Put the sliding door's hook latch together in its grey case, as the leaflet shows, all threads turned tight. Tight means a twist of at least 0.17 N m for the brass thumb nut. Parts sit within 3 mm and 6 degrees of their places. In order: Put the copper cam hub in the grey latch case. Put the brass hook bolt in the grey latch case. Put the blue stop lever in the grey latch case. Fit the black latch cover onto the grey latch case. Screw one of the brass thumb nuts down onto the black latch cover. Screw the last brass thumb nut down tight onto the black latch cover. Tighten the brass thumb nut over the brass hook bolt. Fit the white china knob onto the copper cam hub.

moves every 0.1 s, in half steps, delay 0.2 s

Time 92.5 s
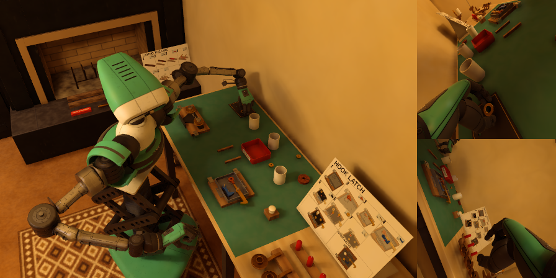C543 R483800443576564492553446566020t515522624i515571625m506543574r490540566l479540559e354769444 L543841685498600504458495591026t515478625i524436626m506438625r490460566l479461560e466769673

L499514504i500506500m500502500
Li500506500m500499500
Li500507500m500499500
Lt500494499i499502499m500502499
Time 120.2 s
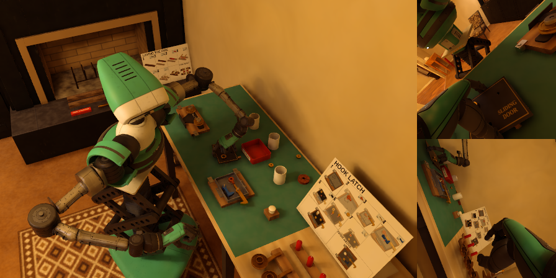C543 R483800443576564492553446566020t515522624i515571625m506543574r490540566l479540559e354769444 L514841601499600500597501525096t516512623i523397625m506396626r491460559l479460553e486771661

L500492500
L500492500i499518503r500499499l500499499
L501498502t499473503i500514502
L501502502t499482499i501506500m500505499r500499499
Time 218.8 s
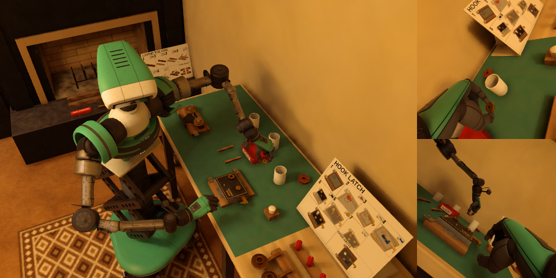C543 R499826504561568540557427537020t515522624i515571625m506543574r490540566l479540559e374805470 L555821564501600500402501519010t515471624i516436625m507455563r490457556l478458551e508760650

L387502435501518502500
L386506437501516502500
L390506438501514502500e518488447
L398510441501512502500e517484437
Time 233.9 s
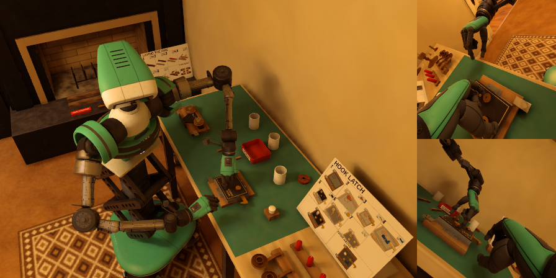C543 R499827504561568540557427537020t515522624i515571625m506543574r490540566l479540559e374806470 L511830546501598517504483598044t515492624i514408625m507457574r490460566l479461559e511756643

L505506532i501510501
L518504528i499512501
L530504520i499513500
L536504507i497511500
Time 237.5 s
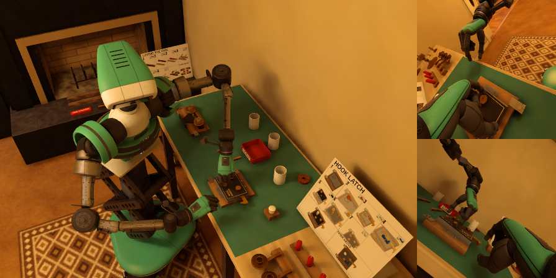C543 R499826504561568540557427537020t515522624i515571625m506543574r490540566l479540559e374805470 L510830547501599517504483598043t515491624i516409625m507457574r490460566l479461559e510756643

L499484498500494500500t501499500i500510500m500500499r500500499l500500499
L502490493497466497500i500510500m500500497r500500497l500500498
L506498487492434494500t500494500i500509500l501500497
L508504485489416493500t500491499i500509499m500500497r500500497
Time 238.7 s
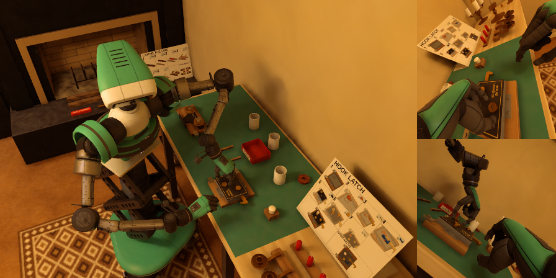C543 R499826504561568540557427537020t515522624i515571625m506543574r490540566l479540559e374805470 L513828540499600500409499542022t515479624i515427625m506457574r490460566l478461559e514755627

L500514500t500504501r500500501
hold
hold
hold
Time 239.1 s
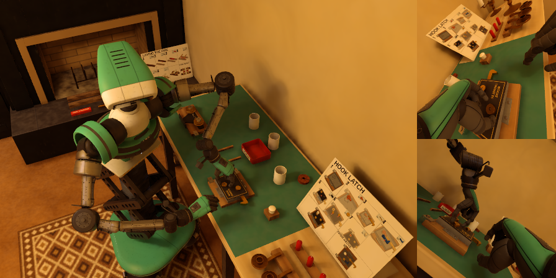C543 R499826504561568540557427537020t515522624i515571625m506543574r490540566l479540559e374805470 L513831540499600500407499537023t515479624i515427625m506456574r490460566l479461559e514756626

L500502500499502498500t500496500i500502500
Lt500493500i500504500
L500502500500504500500
Lt500494500i500504500
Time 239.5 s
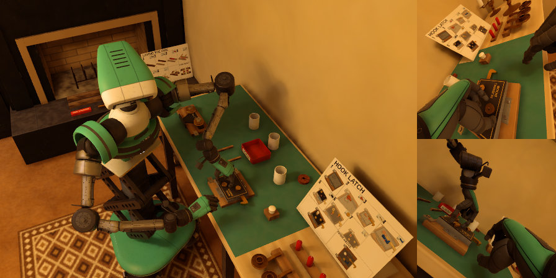C543 R499826504561568540557427537020t515522624i515571625m506543574r490540566l479540559e374805470 L513831539500600500408500538020t515477625i516428625m506456574r490460566l479461559e514756626

L502502499500504500500t500495500i500504500
L502502499500504500500t500500499i500504500
L500504500500516500500t500500499i500504500
L500504500500526500500i500504500
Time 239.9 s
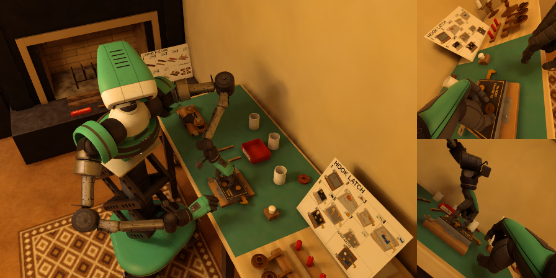C543 R499826504561568540557427537020t515522624i515571625m506543574r490540566l479540559e374805470 L512831539500600500409500541014t515474625i516432625m506456574r490460566l479461559e514756627

L500502500500534500500i500504500
L500502500500534500500t499500500i500504500
L500502500498534501500t499500500i500505500e493492534
L500502500498534501500t500499500i500501500
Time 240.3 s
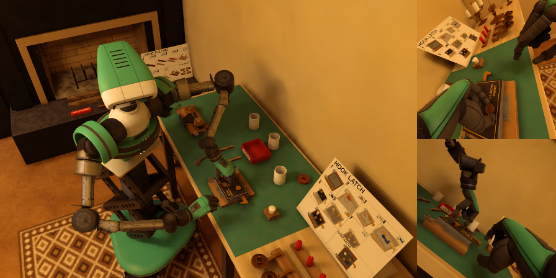C543 R499826504561568540557427537020t515522624i515571625m506543574r490540566l479540559e374805470 L513831539500600501419500559013t515475624i516437626m506456574r490460566l479461559e513756632

L498502501498536501500t501485496i502513495m500500499r500500498l500500499
L498502501500536500500t503471491i505525489m500500497r500500497l500500498
L498502501500534500500t504464485i507533482l500500497
L497502499498534501500t503466486i507533483m500500497r500500497e492488522
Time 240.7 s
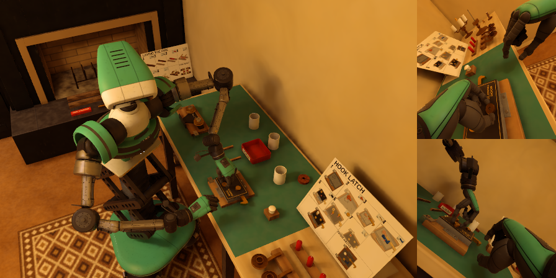C543 R499826504561568540557427537020t515522624i515571625m506543574r490540566l479540559e374805470 L513831540500600500436500577010t516472624i515439625m506456573r490460565l479461558e512756638

L499502498498534501500t503466485i507534482m500500497r500500497l501499497
L499502498498534501500m500500497r500500497
L499504498500534500500m500500497r500500497l501499498
L499510503503534501500t502471487i506527486m500500497r500500497l500500498e496506518
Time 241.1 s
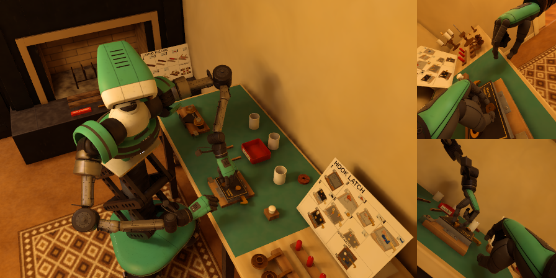C543 R499826504561568540557427537020t515522624i515571625m506543574r490540566l479540559e374805470 L513830539500600499456501590003t517468623i516444623m506456569r490460561l479460555e511755641

L499510503501534502500t502471487i506528485m500500497l500500498
L499510503500534500500m500500497r500499497l500500498
L499510503500536500500
L499512503502536499500m500500497l500499499
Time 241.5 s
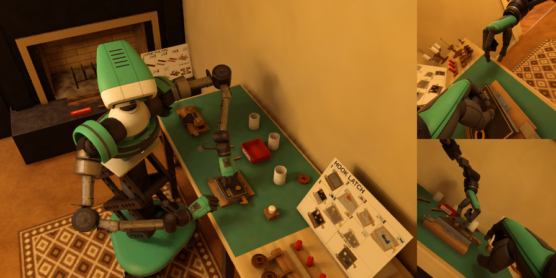C543 R499826504561568540557427537020t515522624i515571625m506543574r490540566l479540559e374805470 L513830539500600499478501598001t519467623i516445624m506456566r490460558l479460552e510756643

L499512503503534501500
L499512503503534501500m500499498r499499499
L499512503500536500500
L499512503500536500500
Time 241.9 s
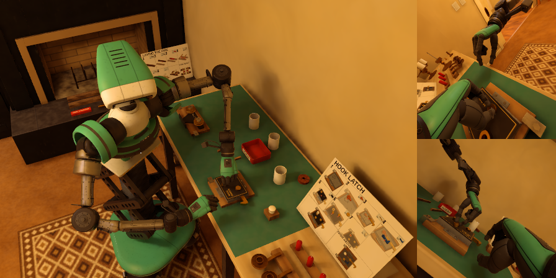C543 R499826504561568540557427537020t515522624i515571625m506543574r490540566l479540559e374805470 L513830539500600500502500600002t520467623i516445624m506455563r490459557l479459551e511756642

L497512503503536501500r500498499l500499499
L497510503503536501500
L495510504503538501500e504506488
L495510504503534501500e504504488
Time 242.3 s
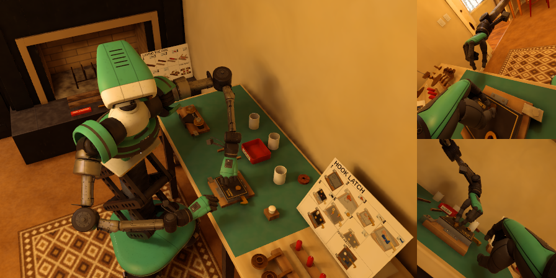C543 R499826504561568540557427537020t515522624i515571625m506543574r490540566l479540559e374805470 L513830539500600499525501597001t523466623i516444624m506455563r490457556l478458551e511759641

L495510504503524501500e503502491
Le501500497
hold
hold
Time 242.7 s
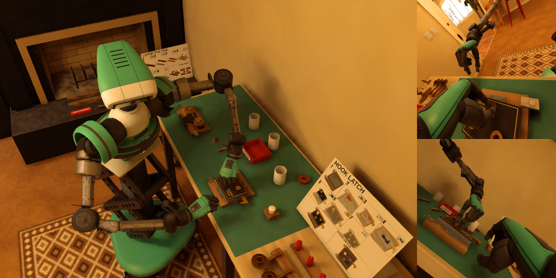C543 R499826504561568540557427537020t515522624i515571625m506543574r490540566l479540559e374805470 L513830539500600499540501591001t524465623i516444624m506455563r490457556l478458550e512760639

hold
Lt496476489i505525486m500501501r500500501l500500501
Lt494490496i502510495m500501504r500500503l501502502
L496508506t491507501i499491500m500501508r500501506l501503505
L495506504t491513502i499484501m500501509r500502506l501502508
Lt491516502i499482502l500501506
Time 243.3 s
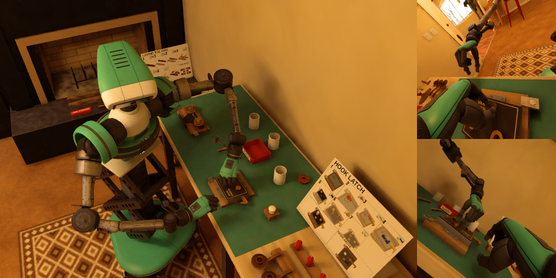C543 R499826504561568540557427537020t515522624i515571625m506543574r490540566l479540559e374805470 L513830539500600499540501591001t524465622i516443624m507456565r490457557l478459552e512760639

L499506503t493517502m500501504r500501502
L499502503t498506500i500497500m500500502r500500502l500500502
L498498501t501500500r500500502
Lt502497500i500502500r500500502
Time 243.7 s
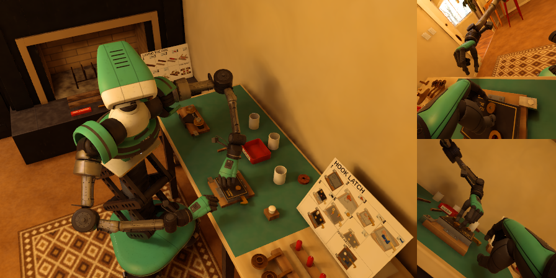C543 R499826504561568540557427537020t515522624i515571625m506543574r490540566l479540559e374806470 L512831539500600500541500591025t514481624i515426626m507457573r490459563l478461559e512760639

hold
Lr500501501
Lr500501501
hold
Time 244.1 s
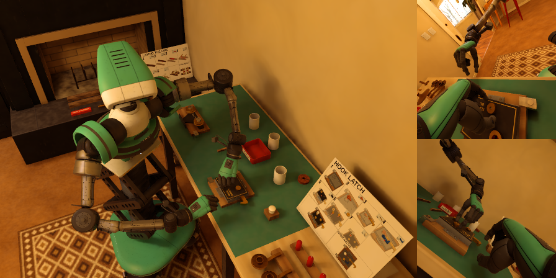C543 R499826504561568540557427537020t515522624i515571625m506543574r490540566l479540559e374805470 L512830539500600500541500591022t515479624i515427625m507457574r490460566l478461560e512760639

L500502500500486500500
L500504500500462500500
L501504502500442500500
L499504503500436500500
L498504501500434500500
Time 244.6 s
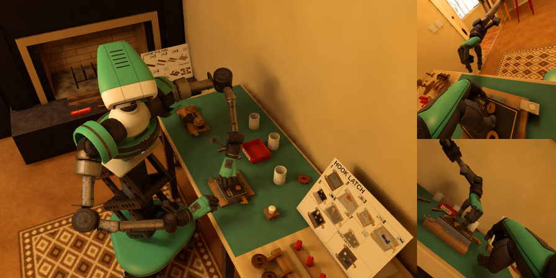C543 R499826504561568540557427537020t515522624i515571625m506543574r490540566l479540559e374805470 L513830539500600500520500598022t515479624i515427625m507457574r490460566l479461560e511758642

L497504499502434499500e496496508
L499504498502434499500
L502506499500432500500
L502504499499432498500
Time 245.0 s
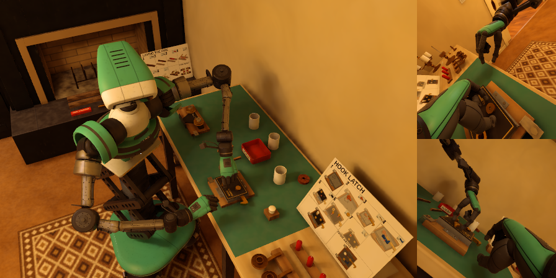C543 R499826504561568540557427537020t515522624i515571625m506543574r490540566l479540559e374806470 L512831540500600501475499597022t515479624i515427625m507457574r490460566l479461560e511757643

L500504500499434498500e507496477
L499504498499434498500
L500504500502434499500
L500506500502434499500
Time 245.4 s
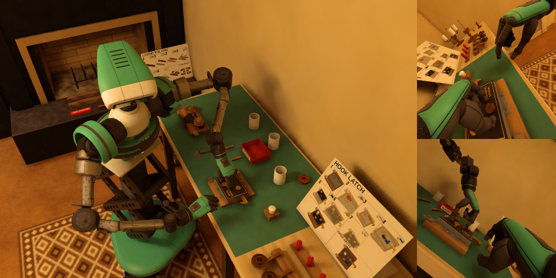C543 R499826504561568540557427537020t515522624i515571625m506543574r490540566l479540559e374805470 L513831539500600500435500576022t515479624i515427625m507457574r490460566l479461560e512758639

L502506499502434499500e511492444
L499506498500446500500
hold
L500502500500492500500
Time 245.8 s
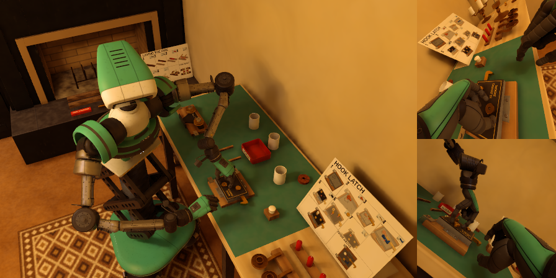C543 R499826504561568540557427537020t515522624i515571625m506543574r490540566l479540559e374805470 L513831539500600500409500541022t515479624i515427625m507457574r490460566l479461560e514759628

hold
hold
hold
Lt500497500i500503500
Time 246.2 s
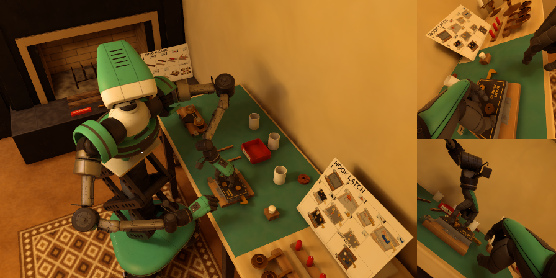C543 R499826504561568540557427537020t515522624i515571625m506543574r490540566l479540559e374805470 L513831539500600500407500538022t515479624i515427625m507457574r490460566l479461560e514759627

L500502500500502500500t500495500i500505500
L498502501500504500500i500505500
Lt500496500i500505500
L500502500500502500500t500496500i500505500
L500502500500504500500t500496500i500505500
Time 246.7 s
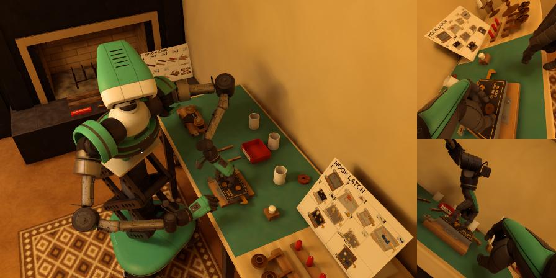C543 R499826504561568540557427537020t515522624i515571625m506543574r490540566l479540559e374805470 L512831539500600500408500539015t515474624i515433626m507457574r490460566l479461560e514759627

L500502500500516500500t500501500i500506500
L500502500500526500500i500506500
L500504500500532500500t500492498i501507498
L500504500500532500500t501476493i503519493m500500497r500500498l500500498
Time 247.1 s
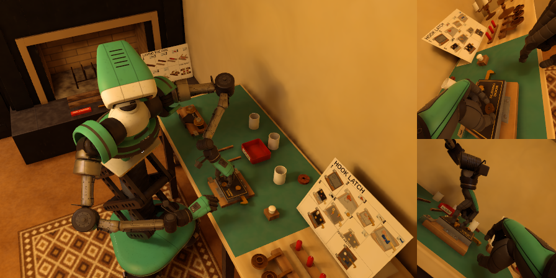C543 R499826504561568540557427537020t515522624i515571625m506543574r490540566l479540559e374805470 L513831539500600500412500548013t515475625i515437626m507456574r490460566l479461560e514759630

L498502501500532500500t503464486i506529485r500500497l501500497
L499502498498534501500t503463484i507533483m500500497e493488530
L499502498498534501500t502463484i507534482m500500497r500500497l501499497
L499502498498534501500t500464484m500500497r500500497
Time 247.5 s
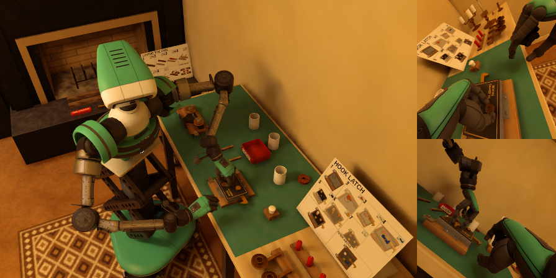C543 R499826504561568540557427537020t515522624i515571625m506543574r490540566l479540559e374805470 L513831540500600500425500567009t518471624i515439625m507456571r490460563l479461557e513759635

L502502499500532500500m500500497l501500498
L503502501500532500500m500500497r500500497l500500498
L503502501500532500500
L503502501500532500500t497465484m500500497r500499497l500500498
